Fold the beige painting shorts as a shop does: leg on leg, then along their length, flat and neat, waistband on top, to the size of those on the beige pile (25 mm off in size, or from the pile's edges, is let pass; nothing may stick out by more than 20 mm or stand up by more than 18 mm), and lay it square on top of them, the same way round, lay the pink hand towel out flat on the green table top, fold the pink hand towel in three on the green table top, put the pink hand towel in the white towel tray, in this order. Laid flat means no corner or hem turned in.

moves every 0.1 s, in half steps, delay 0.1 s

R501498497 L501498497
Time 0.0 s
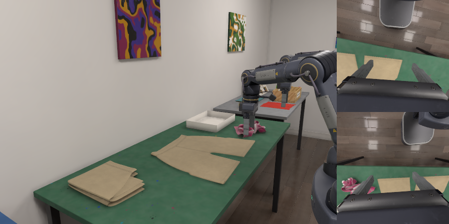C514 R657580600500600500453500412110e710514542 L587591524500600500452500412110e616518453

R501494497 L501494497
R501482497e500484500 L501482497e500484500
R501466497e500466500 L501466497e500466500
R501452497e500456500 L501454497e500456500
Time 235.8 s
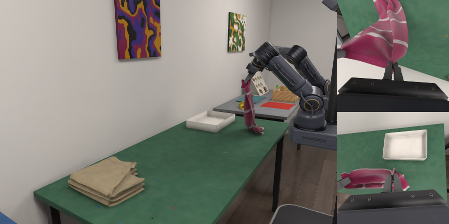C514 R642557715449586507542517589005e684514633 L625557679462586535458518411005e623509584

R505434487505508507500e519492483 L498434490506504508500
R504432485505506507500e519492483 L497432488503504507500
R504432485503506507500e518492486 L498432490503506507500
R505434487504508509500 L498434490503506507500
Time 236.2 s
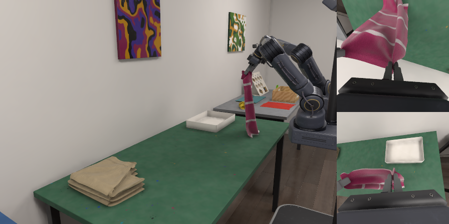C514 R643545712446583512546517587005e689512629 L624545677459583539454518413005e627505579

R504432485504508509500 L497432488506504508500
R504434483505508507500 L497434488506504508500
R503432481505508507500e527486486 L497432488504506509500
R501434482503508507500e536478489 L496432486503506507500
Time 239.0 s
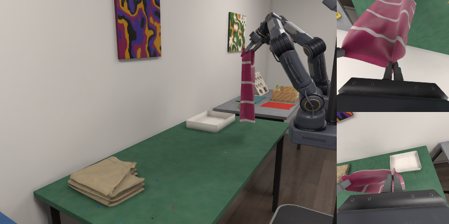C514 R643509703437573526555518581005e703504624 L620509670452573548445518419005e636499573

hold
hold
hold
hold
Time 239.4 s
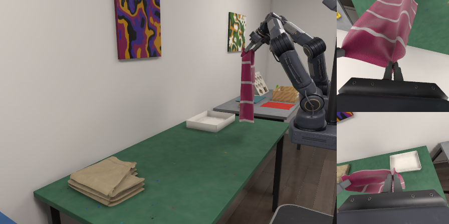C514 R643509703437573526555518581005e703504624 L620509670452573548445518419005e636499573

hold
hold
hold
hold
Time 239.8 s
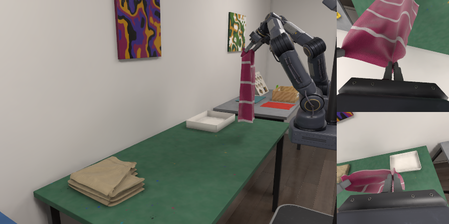C514 R643509703437573526555518581005e703504624 L620509670452573548445518419005e636499573

hold
hold
hold
hold
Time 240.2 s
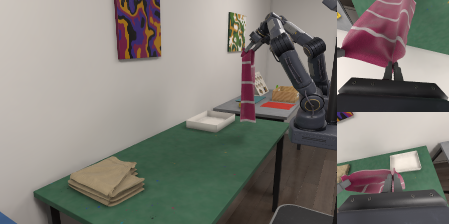C514 R643509703437573526555518581005e703504624 L620509670452573548445518419005e636499573

hold
hold
hold
hold
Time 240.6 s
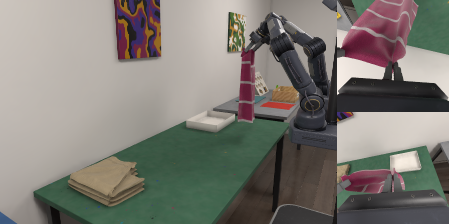C514 R643509703437573526555518581005e703504624 L620509670452573548445518419005e636499573

hold
hold
hold
hold
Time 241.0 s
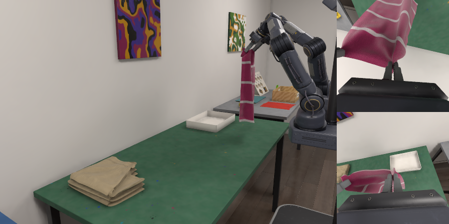C514 R643509703437573526555518581005e703504624 L620509670452573548445518419005e636499573

hold
hold
hold
hold
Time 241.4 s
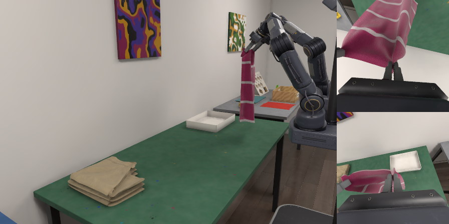C514 R643509703437573526555518581005e703504624 L620509670452573548445518419005e636499573

hold
hold
hold
B499506500
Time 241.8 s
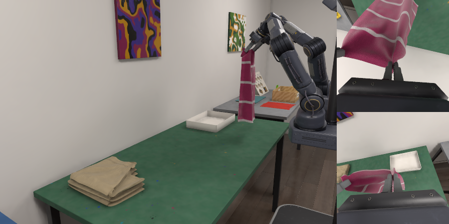C514 R643509703437573526555518581005e703504624 L620509670452573548445518419005e636499573

B498516500
L500498496 B497528500
R498496490502500499500 B495538501
B494547501
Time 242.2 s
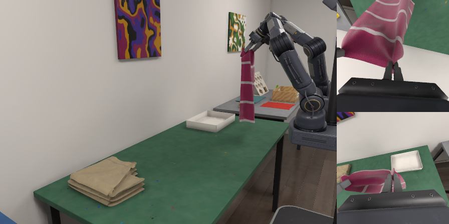C514 R640509698437573526555518581005e700504618 L618508665452573548445517418005e633499567

B493555501
B492560501
R502500499 B491564501
B492565501
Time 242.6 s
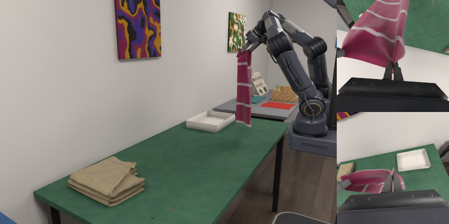C514 R629508677437573526555518582005e689504598 L607509644452573548445517418005e622499546

B492564501
B492563501
B492558501
B493552501
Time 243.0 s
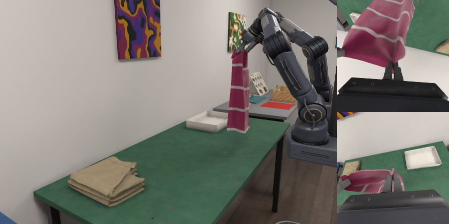C514 R615509651437573526555517582005e676504573 L593509619452573548445518418005e609499521

B494543501
B496532501
B498521501
B499511500
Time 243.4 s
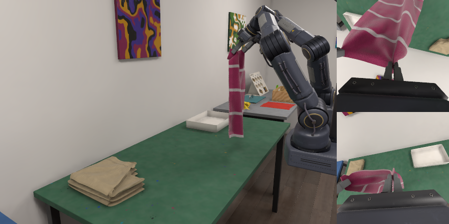C514 R607508634437573526554517582005e667504555 L584508602452573548445518418005e600499504

hold
hold
hold
hold
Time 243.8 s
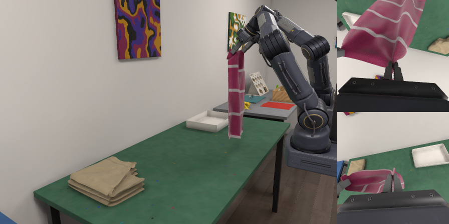C514 R605509632437573526554518582005e666504553 L583509599452573548445518418005e599499502

hold
hold
hold
hold
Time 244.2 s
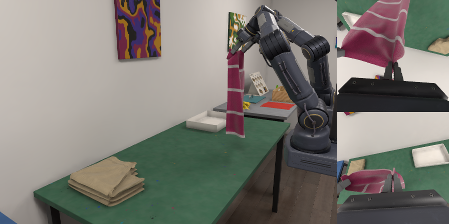C514 R605509631437573526554518582005e666504553 L583508599452573548445518418005e599499501

hold
R508500494500500500497 L508500494500500500504
R514504487 L514504487
R523508477499500498500e522500480 L521508478499502498500
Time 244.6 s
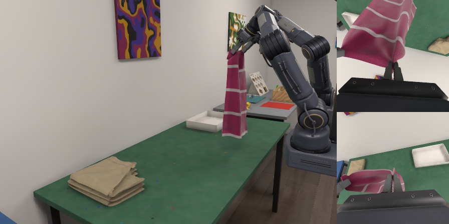C514 R605509631437573526554518582005e666505553 L583509598452573548446518418005e599499501

R528512473 L528510473
R532516469497500499500e512514471 L532516469497502499500
R535520465497502497500e504522468 L535520465497502497500
R534522468498502496504e497528467 L532522469
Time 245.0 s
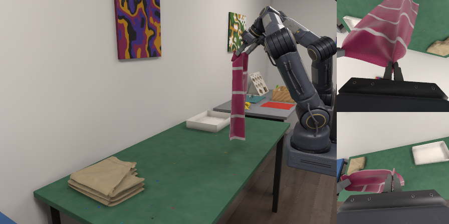C514 R611511626438574525554518582003e670506547 L588511593453574548445517418005e602498494

R532524469498500496500e489532470 L532524469497502497500
R531526471498500496500e493530473 L531526471497502497500
R532528473497500497500e494530472 L532528473
R531530476497500497500e495526474 L531530476498502496500
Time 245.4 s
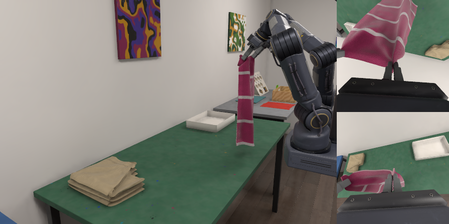C514 R617517619440576524555517582003e669513540 L595517586455576547444517419005e604499488

R530532478498500496500e492528477 L530532478
R529534481498500494500e493528479 L528534479496502495500
R531538480495500493500e490530482 L531538480496502495500
R530540483496500495500e490528482 L530540483496502495500
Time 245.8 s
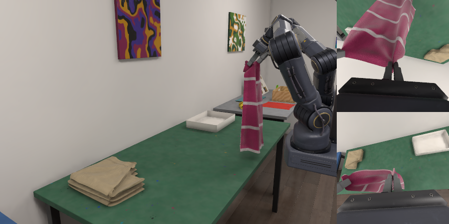C514 R623524614442578523555517582004e668519535 L601524581457578546444517419005e601502484

R526546484496500495500e487530484 L528544484495502493500
R519542489496500495500e487524490 L519542489495500493500
R511540495497500493500e492518492 L509540496496500495500
R499534507498500494500e503502497 L498534505497502497500
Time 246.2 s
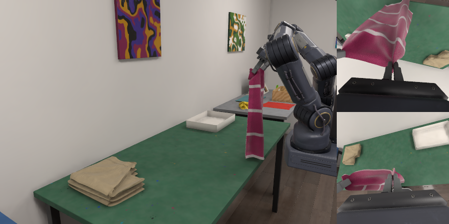C514 R628533610444581520556518581004e666525531 L605533578461581544444517419005e598505483

R485530515e501496502 L486530513
R475528522497500499500e499490507 L475528522499502498500
R465528526e504480514 L466526528
R461526530499500498500e512468517 L461524530499500498500
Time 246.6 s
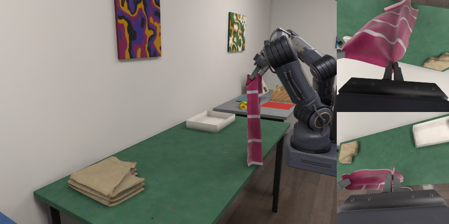C514 R625541613447583519556517581004e666524532 L602541580463582543444517419005e597506483

R461526530e502472521 L461524530499500498500
R464526528500500500500e483488522 L464526528499500498500
R465528526499500498500e471500523 L468530527499502498500
R469530524e469504520 L469530524
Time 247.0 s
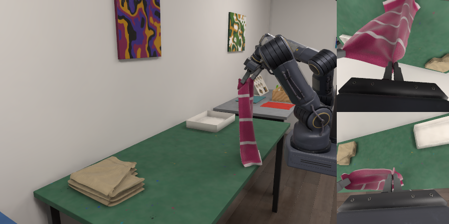C514 R616547619448583518556517581004e665519536 L593547586464583542444517419005e594506487

R473530523e471504519 L472530521497500499500
R475530522500500500500e473506518 L474530520
R476532519499500498500e471508519 L475530522
R474532520499500498500 L475532522499502498500
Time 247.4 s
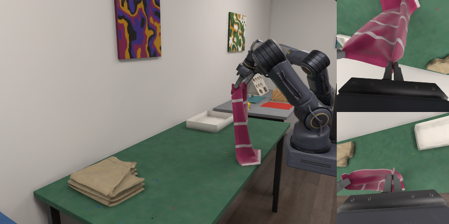C514 R609554624449584517556517581004e659520540 L586554591465584541445517419005e590509491

R474532520499500498500 L474532520
R475534522499500498500 L474532520
R475534522 L474534520498500501500
R476534521499500498500 L476534521497500499500
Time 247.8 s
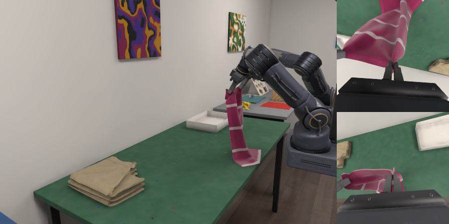C514 R603560628450585517556516581004e653522544 L580560595467585541444517419005e585513495

R476532519 L476534519
R476534519499500498500e470518522 L476534519499502498500
R476536519 L476534519
R476534519499500498500 L476534519497500499500
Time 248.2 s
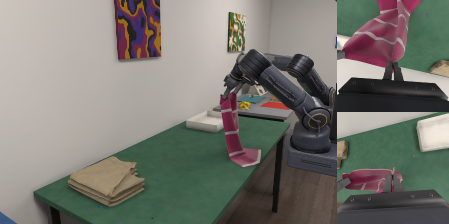C514 R596569633452586516556516581004e647524549 L573569600468586540444516419005e580518500

R476534519 L476532519
R476534519499500498500 L476534519
R477534518 L476534519499502498500
R476536519499500498500 L476534519497502499500
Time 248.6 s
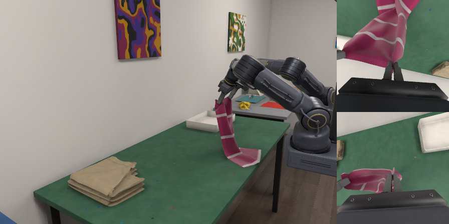C514 R590577637453587515556516581004e641528553 L567577604468587538444516418005e576522504

R476536519499500498500e472524525 L477534518497502499500
R477534518498500496500e472524527 L477536518497500499500
R477534518e475520528 L476536519497500497500
R476536519499500498500e477522527 L478534520
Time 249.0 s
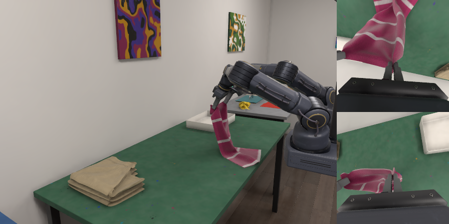C514 R584585641455588514556515581004e636532559 L561585608470588537444515418005e572528509

R476536521498500496500e476524530 L476534519499502498500
R477536518 L475536517497502497500
R477534518499500498500 L477536517
R477536518497500497500 L479536518497500499500
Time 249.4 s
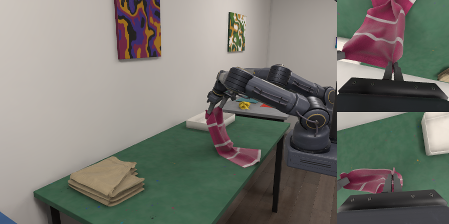C514 R578594645457590513556515581004e631536564 L555594612473589535444515419005e569534514

R477536518 L477536518497500499500
R479536518499500498500 L477536518497500497500e489538524
R477538517498498496500 L477536517
R477538517498498496500 L479536518499502498500
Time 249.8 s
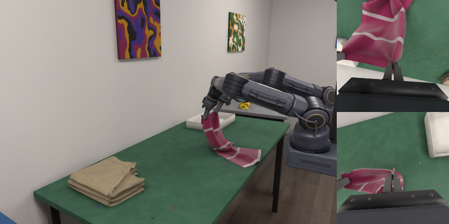C514 R572602649459591512556515581004e627541570 L550602616474591533444514418005e567541519

R479538518498500496500 L479536518498502496500
R479536518498500496500 L478536516497500497500
R479538518498500496500e486532532 L477540517497500497500
R479538518497500497500e486536534 L479538518496502495500
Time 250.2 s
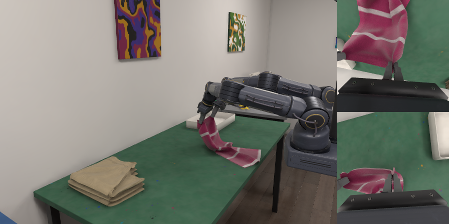C514 R567610652462592510556514582004e624546577 L545609620477592532444515418005e566547524

R478538516496500495500 L480538515496502495500
R482534514496500495500 L482534514497500497500
R486528513498500496500 L485530511498500496500
R491520508499500498500 L491520508
